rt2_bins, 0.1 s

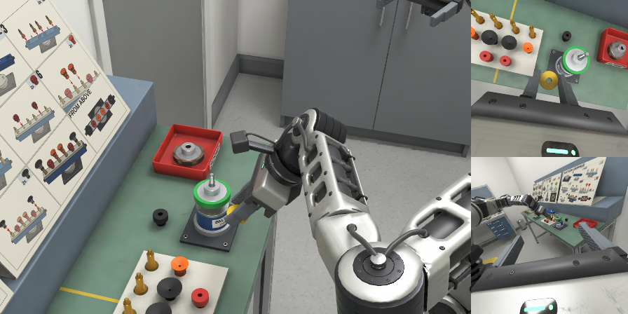R 377 -181 261, 18 98 -7, 98 -18 -6, 110. L 424 332 109, 52 20 -83, 37 -93 0, 35. Base. Camera 34 909 807, 43 -63 -65, -82 -57 1

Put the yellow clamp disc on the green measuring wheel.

0 128 128 128 128 128 128 0 140 123 139 129 129 120 198 128 128 128
